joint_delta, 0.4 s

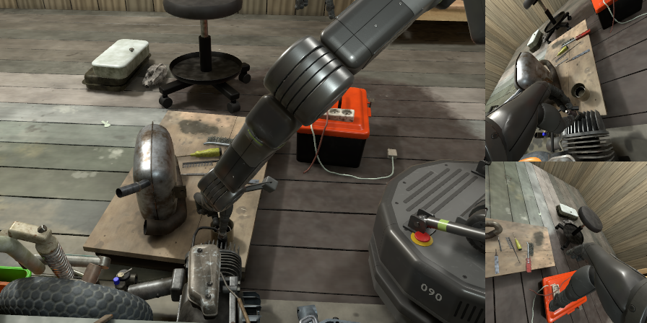R joints 116 19 -94 106 -132 85 -90, 604 6 603, 0 0 -100, 100 0 0, 96, tips 15 -12 123, 21 106 124, 4 106 125, -13 107 122, -28 104 102. L joints 34 67 -62 66 -2 20 59, 411 497 246, 0 0 -100, -89 45 0, 12, tips 15 -33 124, 24 -58 125, 6 -61 126, -10 -43 56, -22 -42 51. Torso joints 18. Camera -199 960 965, 62 -53 -58, -65 -76 0

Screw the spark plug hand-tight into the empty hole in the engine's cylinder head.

R499499499499500500500500 L236399886648584163539501t500499500i500499500m500500500r500501502l500501501
